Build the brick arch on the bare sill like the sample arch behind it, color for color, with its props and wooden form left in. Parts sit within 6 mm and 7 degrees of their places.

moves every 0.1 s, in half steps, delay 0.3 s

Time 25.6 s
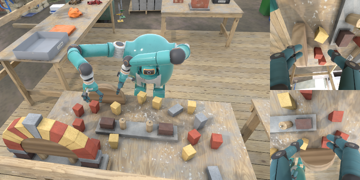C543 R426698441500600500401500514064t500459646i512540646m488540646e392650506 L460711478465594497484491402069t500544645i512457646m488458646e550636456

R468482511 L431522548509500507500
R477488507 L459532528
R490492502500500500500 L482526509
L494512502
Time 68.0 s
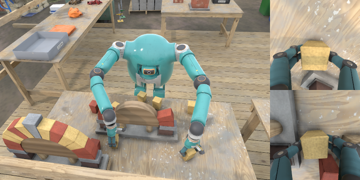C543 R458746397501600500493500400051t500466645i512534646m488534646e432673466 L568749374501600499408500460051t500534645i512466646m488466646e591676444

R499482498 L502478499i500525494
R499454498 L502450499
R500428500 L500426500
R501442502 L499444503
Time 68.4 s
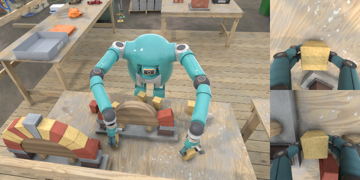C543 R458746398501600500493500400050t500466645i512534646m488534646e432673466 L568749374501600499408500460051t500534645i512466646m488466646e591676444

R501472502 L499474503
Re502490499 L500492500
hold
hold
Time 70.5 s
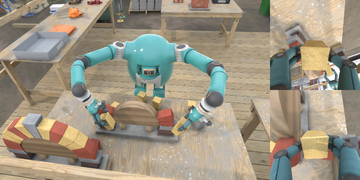C543 R450700405550586489485496401050t500466645i512534646m488534647e406658484 L552695386452587506449478417051t500533645i512466646m488466646e609656451

R492494581499496466500 L457522589532476535500
R498520574499496472500e460510571 L460546581529482529500
R504538546502498484500 L472560553520490518500
R505538517 L482556525508496510500
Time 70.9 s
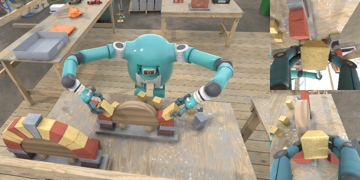C543 R446689419572568486484498401050t500466645i512534646m488534647e393660500 L542687403429570510475489404051t500533645i512466646m488466646e625657459

R505526502 L492538506
R502508499 L496514502
hold
L501500502
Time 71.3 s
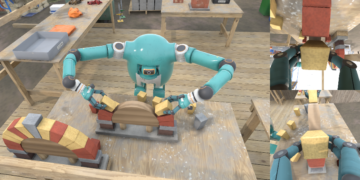C543 R447695430580559488485500401050t500466645i512534646m488534647e387663510 L535698416419557512485500401051t500533645i512466646m488466646e633664465

hold
hold
R500498500499500498500
hold
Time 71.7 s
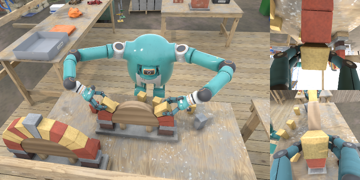C543 R448696430580559488485500401050t500466645i512534646m488534647e387663510 L535700416419557512485500401051t500533645i512466646m488466646e633665465

hold
hold
hold
R501510502499500498500t500516496i500487497m500486497 L498504501501500502500t500484497i500513498m500513498
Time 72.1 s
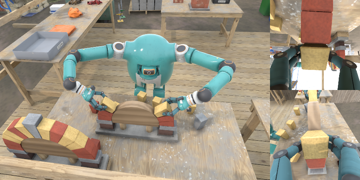C543 R448696429580558488485500401050t500466645i512534646m488534647e387663510 L535700416419557512485500401051t500533645i512466646m488466646e633665464

R503516501498500496500t500499500i500499500m500499500 L498510501t500499500i500501500m500501500
R503514501t500499500i500501500m500501500 L498510501t500502500i500499500m500499500
Rt500498500i500503500m500503500 Lt500502500i500497500m500497500
R498500501t500498500i500504500m500504500 L503500501t500503500i500496500m500496500
R492498501t500493500i500508500m500508500 L506498500t500508500i500492500m500492500
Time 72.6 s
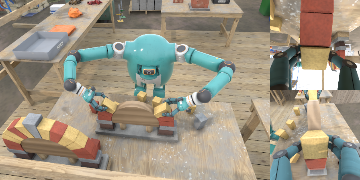C543 R448698429581557487485499401053t500464645i512534646m488534647e387664510 L534702416418556513485500401053t500535645i512465647m488465647e632665464

R477486503t500490500i500509500m500510500 L514492498t500512500i500491500m500491500
R464470508m500508500 L524484496t500509500
R464446523497496503500m500504500 L538476497
R477428538493490509500 L548474502
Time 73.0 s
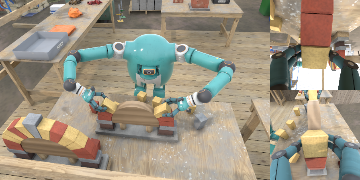C543 R447698430581557487485499401063t500460645i512540646m488540647e387665510 L535701416418556513485500401064t500541645i512459647m488459647e633666464

R519430553487482516500 L560484519500504494500e526476532
R566448561482474525500 L566498535499506487500
R593470563479470528500e505468507 L565510549498506484500
R601486560478468531500 L561520553496506480500
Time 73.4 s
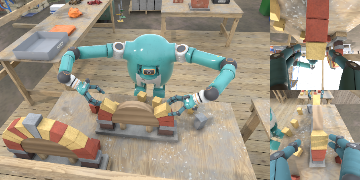C543 R441686436579560489490495401075t500453645i512545646m488545647e386660515 L544696415419557513485500401076t500547645i512454647m488454647e636664468

R603506555478468531500 L555526555497506477500
R603520551479468528500 L551530555496508476500
R605528550481468527500 L551532555496508474500
R604536548482468529500e538488430 L551532555496506476500
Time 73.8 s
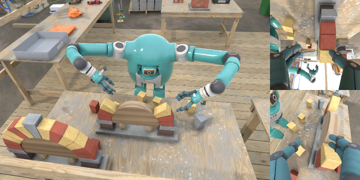C543 R461681449566575495515480403075t500453645i512545646m488545647e387654517 L558699426427567514481500402076t500547645i512454647m488454647e643658478

R603546544484468530500 L551534555496506480500
R599554541486468529500 L550536557498506484500
R597560540488468529500 L549538556498504486500
R593564537488468529500 L548540554498502490500
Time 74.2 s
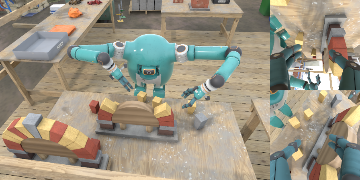C543 R482689459548587497543473414075t500453645i512545646m488545647e392652505 L569706438441579515476501403076t500547645i512454647m488454647e648654488

R590570534491468530500e615494405 L548542554499500498500
R589574533492468529500 L548546554500498506500
R586578531494468528500 L547550552503498512500
R584582530498470527500 L545552546503496514500
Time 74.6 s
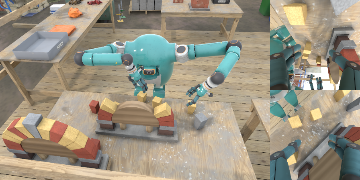C543 R502703467528596498567478429075t500453645i512545646m488545647e409651483 L580715450448584515474501404076t500547645i512454647m488454647e652650500

R578584526499474524500 L537550537501496513500
R572582522499478520500 L528548527499498509500
R554568517500488511500e589528485 L518538517500498506500
R535550512500496504500 L508528508
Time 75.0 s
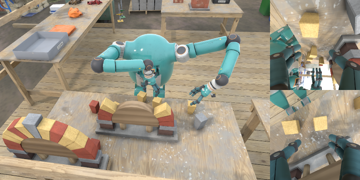C543 R520720474508600500585493447075t500453645i512545646m488545647e439653466 L590726460441579515476500403076t500547645i512454647m488454647e653646512

R516528507 L502516504
R506510504
hold
R500500500
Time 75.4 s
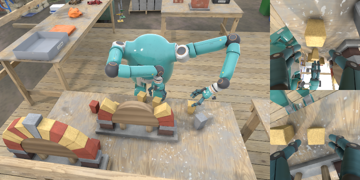C543 R531733477499600500589501454075t500453645i512545646m488545647e459659461 L594734463438577514478499403076t500547645i512454647m488454647e654646513

hold
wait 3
R500522500t500505500i500495500m500496500 L499526498500502500500t500495500i500504500m500504500
R502544499t500513500i500488500m500488500 L499550498t500487500i500512500m500512500
R502556499i500488500 L499562498i500512500
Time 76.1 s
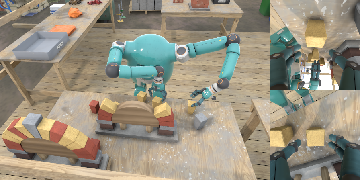C543 R531734477500600500589500454075t500453645i512545646m488545647e460660461 L594734464438577514478500403076t500547645i512454647m488454647e654646513

R500552500t500512500i500488500m500488500 L501560497t500488500i500512500m500512500
R498538501t500502500i500498500m500498500 L500544500t500497500i500503500m500503500
R498522501t500513497i500490498m500491498 L502524499t500488497i500509498m500509498
R500514500t500525493i500481496m500482496 L500512500t500476493i500518496m500518496
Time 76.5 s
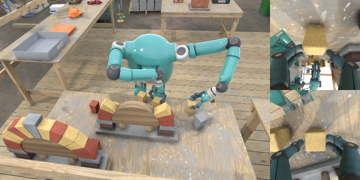C543 R531741477500600500589500454057t500463645i512537646m488537647e461665461 L594742463438577515477500403058t500538645i512462647m488463647e654649508

Rt500530490i500477494m500477494 L500508500t500469490i500523494m500523494
L500506500t500471490
R500502500t500531490i500474494m500475494 L501502502t500469490i500525494m500525494
R500492500 L499492503
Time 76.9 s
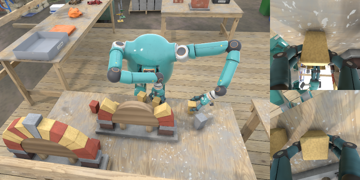C543 R531747477500600500589500454052t500466645i512534646m488534646e461669460 L594749463438577514477499403052t500534645i512465646m488466646e654652504

R500476500 L499478503
R502448499 L498450501
R500430500 L498432501
R501448502 L501448502e500484530
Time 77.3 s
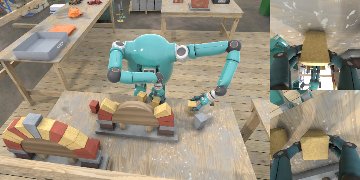C543 R531746477500600500589500454050t500466645i512534646m488534646e461669460 L594748463438577515477500403051t500534645i512466646m488466646e654652505

R500474500e501480502 L501474502
Re498488501 L502490499
hold
hold
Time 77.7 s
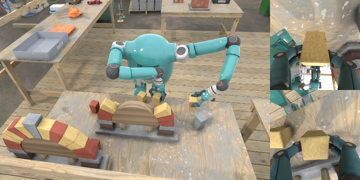C543 R531736477500600500589500454050t500466645i512534646m488534646e460663461 L594738464438577514477500403051t500533645i512466646m488466646e654647510

hold
hold
R490484497499502498500 L492486497
R477468492499504498500 L482470492502500504500
R455446484497510493500 L464448487502502510500
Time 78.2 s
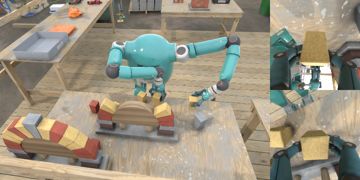C543 R531735477500600500589500454050t500466645i512534646m488534646e460661461 L594737463438577515477500403051t500533645i512466646m488466646e654647511

R436428476497518486500 L449430480503500518500
R422416467496530480500 L434418471504500526500
R416412463498536475500e360462553 L431416468507500532500
R413412462500538474500 L427416465507500534500
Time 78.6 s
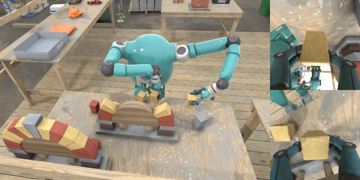C543 R524727474504600498586496449050t500466645i512534646m488534646e453658462 L588729461434574516476499403051t500533645i512466646m488466646e654647511

R412414460502540473500 L426416461506498534500
R411418457504540472500 L423420460506498534500
R409418453508538471500 L422422458507498534500
R408420449510538472500 L421424455507498534500
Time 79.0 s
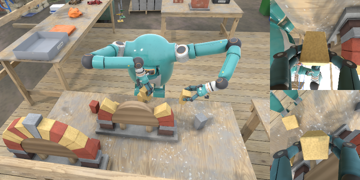C543 R507708466521597493567480429050t500466645i512534646m488534646e423650473 L572711454419556519477499403051t500533645i512466646m488466646e653649506

R407424447512538471500 L419428451507498532500
R408430445516538470500 L419434445507498532500
R408436440518536469500e462500561 L417438439506496530500e466522428
R407448432522536469500e477502540 L416450433505496524500e457520421
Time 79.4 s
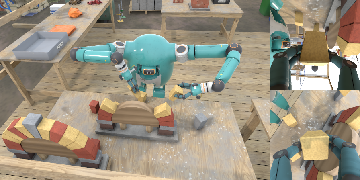C543 R487691457539591490539474412050t500466645i512534647m488534646e400650493 L555694445408533520479499402051t500533645i512466646m488466646e651653494

R409462427525538470500 L418464426504496516500
R422494420528538473500 L428496419502494506500
R438526417526532479500 L442524422498492496500
R465548441518520486500 L468542444497494493500
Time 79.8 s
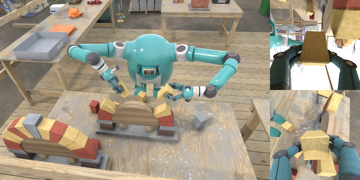C543 R468679443557581490507483402050t500466645i512534647m488534646e392650506 L536681431403514519481500402051t500533645i512466646m488466646e643659478

R487550473508510494500 L490544471
R500532494 L503530492
R503510501 L503510501
R501500502 L501500502
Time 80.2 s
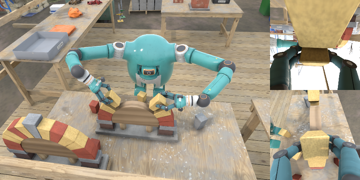C543 R457685429567574491486500401050t500466645i512534647m488534646e392656503 L525687417403516516484500401051t500533645i512466646m488466646e632664464

hold
hold
hold
hold
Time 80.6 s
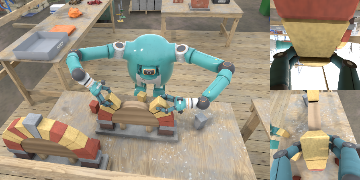C543 R457688428566574490486500401050t500466645i512534647m488534646e392658502 L525690416403516515484499401051t500533645i512466646m488466646e631666463

hold
R499508503t500516496i500487497m500487497 L502508504502498499500t500484497i500513498m500513498
R499514503t500501500i500499500m500499500 L502514504t500499500i500501500m500501500
R498510501t500499500i500501500m500501500 L503512503t500501500i500499500m500499500
R498502501t500498500i500503500m500503500 Lt500502500i500497500m500497500
R496500502t500497500i500504500m500504500 L503500501t500503500i500496500m500497500
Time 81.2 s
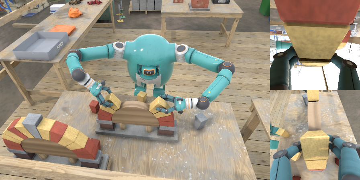C543 R457689428566574490486500401051t500466645i512534647m488534646e392658503 L526691417403517515485500401051t500534645i512465646m488466646e632666463

R494498502t500493500i500508500m500508500 L506498500t500508500i500492500m500492500
R490490502t500489500i500510500m500510500 L523492497t500512500i500491500m500491500
R484480502t500491500e500486504 L538482493t500509500
R474468504i500504500m500504500 L549466488500498489500
